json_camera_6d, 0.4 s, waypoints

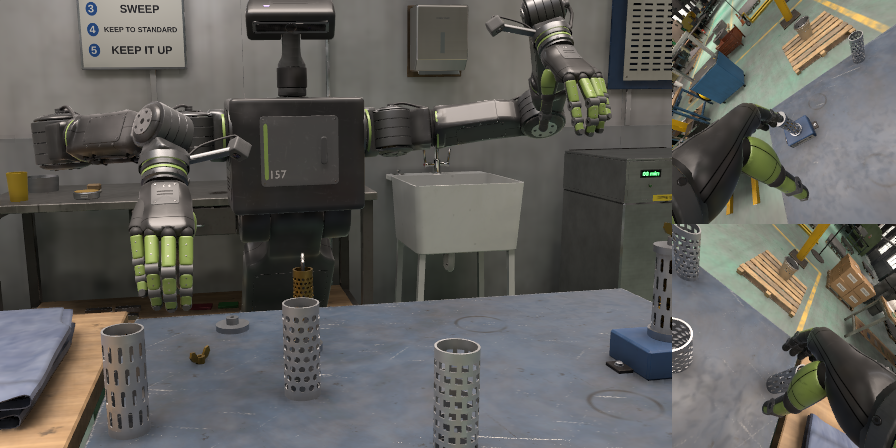R -196 82 853, 2 98 18, 20 17 -97, 82, tips 15 -1 125, 21 95 125, 4 95 125, -12 95 122, -27 95 107. L 376 -162 1120, 1 98 19, -24 -18 96, 96, tips 15 12 123, 21 -106 124, 4 -106 125, -13 -107 122, -28 -104 102. Base. Camera 394, -1 -98 -18
{"right": {"position": [-0.196, 0.082, 0.853], "rotation": [0.980, -0.054, 0.192, 0.199, 0.168, -0.965], "gripper": 0.082, "thumb": [0.015, -0.001, 0.125], "index": [0.021, 0.095, 0.125], "middle": [0.004, 0.095, 0.125], "ring": [-0.012, 0.095, 0.122], "little": [-0.027, 0.095, 0.107]}, "left": {"position": [0.376, -0.162, 1.120], "rotation": [-0.971, 0.054, -0.232, -0.238, -0.177, 0.955], "gripper": 0.096, "thumb": [0.015, 0.012, 0.123], "index": [0.021, -0.106, 0.124], "middle": [0.004, -0.106, 0.125], "ring": [-0.013, -0.107, 0.122], "little": [-0.028, -0.104, 0.102]}, "base": [0.000, 0.000, 0.000]}

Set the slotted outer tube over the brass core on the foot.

{"right": {"position": [-0.243, 0.086, 0.812], "rotation": [0.997, -0.032, 0.070, 0.075, 0.168, -0.983], "gripper": 0.082, "thumb": [0.015, -0.001, 0.125], "index": [0.021, 0.095, 0.125], "middle": [0.004, 0.095, 0.126], "ring": [-0.012, 0.096, 0.122], "little": [-0.028, 0.097, 0.106]}, "left": {"position": [0.377, -0.161, 1.120], "rotation": [-0.973, 0.054, -0.224, -0.230, -0.170, 0.958], "gripper": 0.096, "thumb": [0.015, 0.012, 0.123], "index": [0.021, -0.106, 0.124], "middle": [0.004, -0.106, 0.125], "ring": [-0.013, -0.107, 0.122], "little": [-0.028, -0.104, 0.102]}, "base": [-0.001, 0.000, 0.000]}
